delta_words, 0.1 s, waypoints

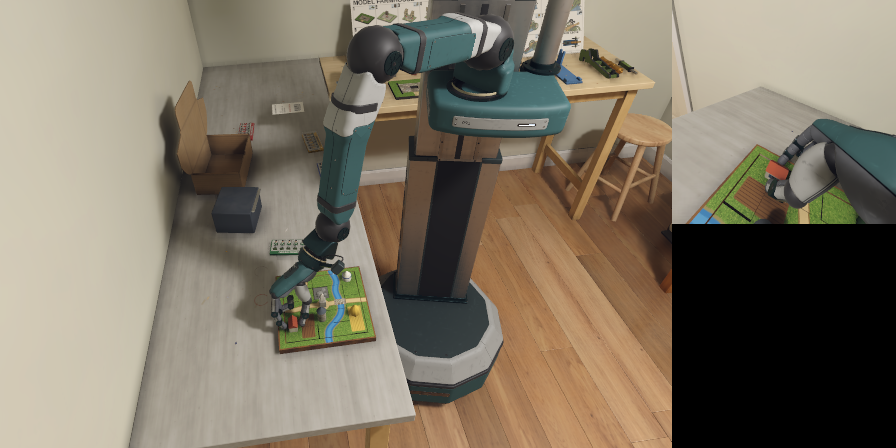R -120 833 592, 6 91 -42, -98 -2 -18, 13, tips 16 27 123, 16 67 125, 7 45 64. Base. Camera 863, -2 67 74, 100 3 0

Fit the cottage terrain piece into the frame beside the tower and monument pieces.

R up 60 away 40 tipaway 0 open 4t499495500i499504500m499499506 B500500500
